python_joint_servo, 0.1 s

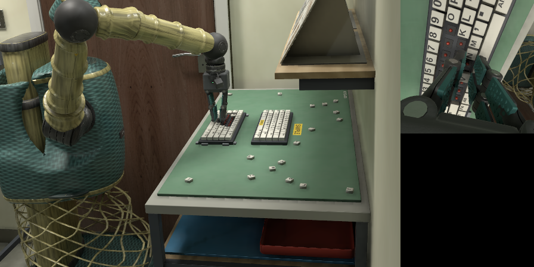R joints 156 36 36 117 -46 -70 143, 601 -192 54, 0 0 -100, -100 9 0, 16. Torso joints 359. Base. Camera 804 -1936 600, -14 93 -33, 99 13 -7
arm.servo_j([2.724, 0.634, 0.626, 2.049, -0.807, -1.217, 2.493])
arm.gripper.move(0.016)
torso.move(0.359)
base.move(0.000, 0.000, 0.000)

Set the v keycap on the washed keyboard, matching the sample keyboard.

arm.servo_j([2.720, 0.635, 0.622, 2.055, -0.812, -1.207, 2.491])
arm.gripper.move(0.010)
